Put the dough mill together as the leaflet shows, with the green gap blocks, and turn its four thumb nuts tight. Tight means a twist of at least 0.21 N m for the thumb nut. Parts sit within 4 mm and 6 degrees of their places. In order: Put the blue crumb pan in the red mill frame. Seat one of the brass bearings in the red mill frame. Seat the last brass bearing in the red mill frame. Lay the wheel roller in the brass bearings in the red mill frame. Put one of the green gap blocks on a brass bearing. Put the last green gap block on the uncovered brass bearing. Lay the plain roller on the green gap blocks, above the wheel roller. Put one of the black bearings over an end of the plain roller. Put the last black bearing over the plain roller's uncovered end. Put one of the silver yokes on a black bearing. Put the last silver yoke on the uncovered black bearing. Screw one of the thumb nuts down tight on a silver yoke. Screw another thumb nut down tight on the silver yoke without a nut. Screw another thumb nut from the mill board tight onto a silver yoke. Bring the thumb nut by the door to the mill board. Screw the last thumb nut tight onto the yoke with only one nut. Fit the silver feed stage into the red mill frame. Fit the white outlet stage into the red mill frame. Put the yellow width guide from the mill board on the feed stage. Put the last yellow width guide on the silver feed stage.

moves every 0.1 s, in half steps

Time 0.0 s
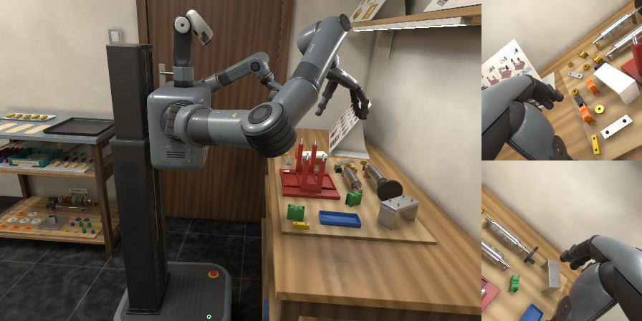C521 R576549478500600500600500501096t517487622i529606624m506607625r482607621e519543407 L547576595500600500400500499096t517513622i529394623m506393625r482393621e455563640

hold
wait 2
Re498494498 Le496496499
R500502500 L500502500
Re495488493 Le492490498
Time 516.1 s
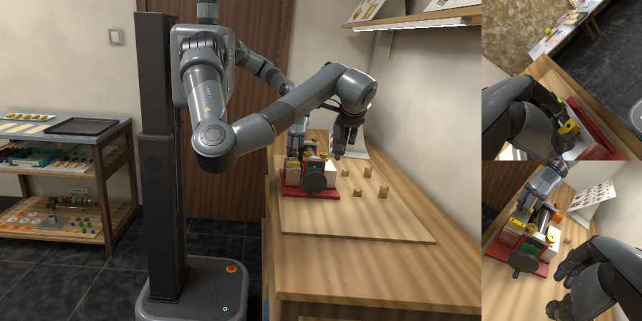C521 R573574462500600500531500595028t517525624i526569625m506569625r487540566e491555410 L552600530499600497524503597009t517467623i525440625m506443625r487458556e527533635

L500514500
L500516500
hold
L500504500
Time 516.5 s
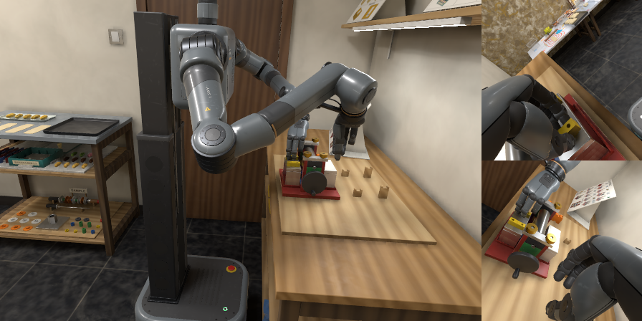C521 R573574462500600500531500595028t517525624i526569625m506569625r487540566e491555410 L552603530498600497524503597009t517467623i525440625m506443625r487458556e527535634

hold
hold
L500498500t501490497i500505498m500506497r500499500
Lt500497499i500502499m500502499r500499500
L500496500t500501500i500499500m500499500r500501500
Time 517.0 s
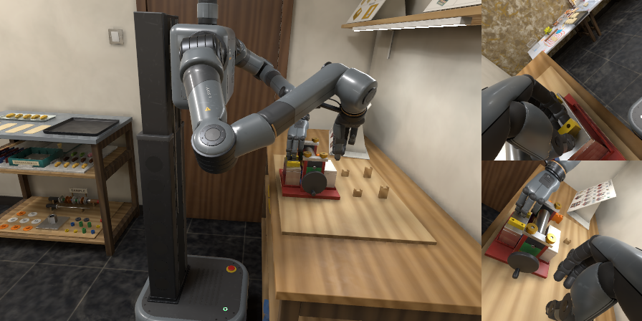C521 R573574462500600500531500595028t517525624i526569625m506569625r487540566e491555410 L552603530499600497524503597010t517468623i525439624m506442625r486457556e527535634

L500494502t500501500i500498500m500499500r500501500
L500480500t500501500i500498500m500498500e504486503
L500464500t500502500i500497500m500498500e505476505
L500444502t500506500i500495500m500493500r500500502
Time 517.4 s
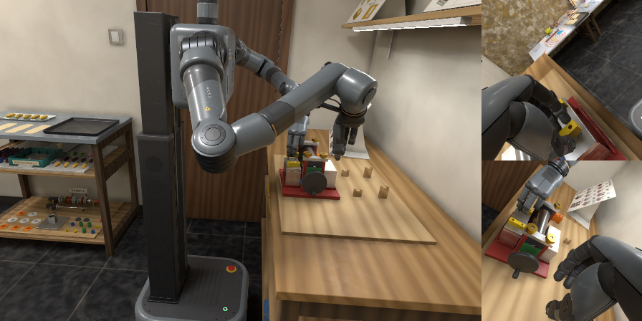C521 R573574462500600500531500595028t517525624i526569625m506569625r487540566e491555410 L552597530499600497523503597015t517470624i525436625m506440625r487458556e527532635

L502426509500498500500t500506500i501494500m500491500r500501505
L511418525500494500500r500501507
L522424543500490500500i500498500r500502506
L535442567502482500500r500501505
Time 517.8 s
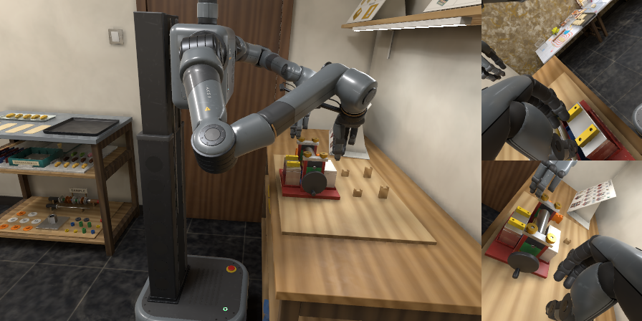C521 R573574461500600500531500595028t517525624i526569625m506569625r487540566e491555410 L556581537500600497518503598027t517475624i526431624m506431625r487460564e524521640

L545462587502478500500r500500503
L552478601502476500500
L556486606502474500500r500500501
L556490606502474498500r500500501
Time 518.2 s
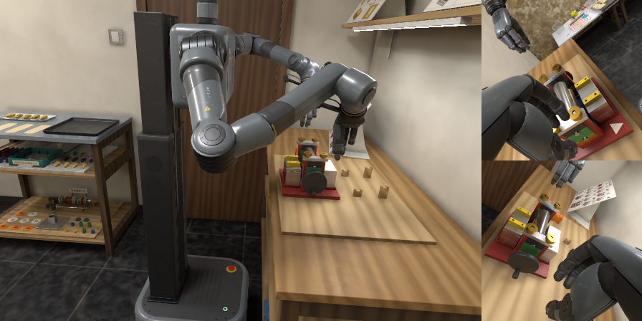C521 R573574462500600500531500595028t517525624i526569625m506569625r487540566e491555410 L567577558500600498499502600027t517475624i526431624m506431625r487460566e512508646

L556490604502474498500
L549490596502476500500
L542490582502480500500
L530494560502486500500
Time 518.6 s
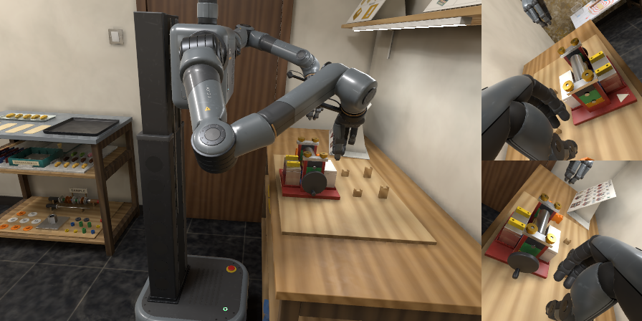C521 R573574462500600500531500595028t517525624i526569625m506569625r487540566e491555410 L578575578500600499482501598027t517475624i526431624m506431625r487460567e505499648

L520496539502490500500
L510498519
hold
L500500500
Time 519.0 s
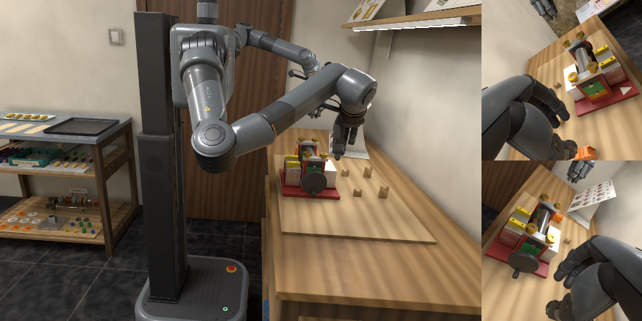C521 R573574462500600500531500595028t517525624i526569625m506569625r487540566e491555410 L579575581500600500479500598027t517475624i526431624m506431625r487460567e504498648

hold
hold
hold
hold
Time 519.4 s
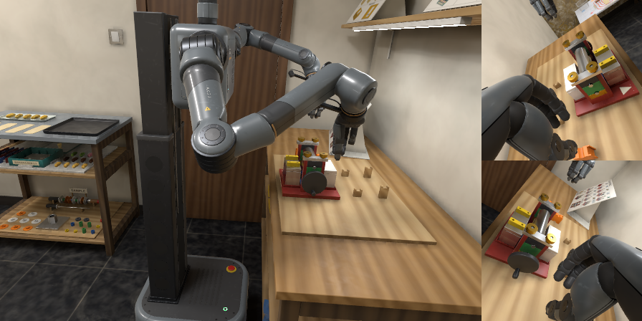C521 R573574462500600500531500595028t517525624i526569625m506569625r487540566e491555410 L579575581500600500480500598027t517475624i526431624m506431625r487460567e504498648

hold
hold
hold
hold
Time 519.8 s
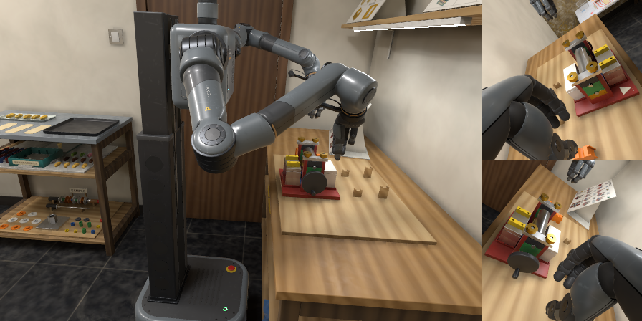C521 R573574462500600500531500595028t517525624i526569625m506569625r487540566e491555410 L579575581500600500480500598027t517475624i526431624m506431625r487460567e504498648

done
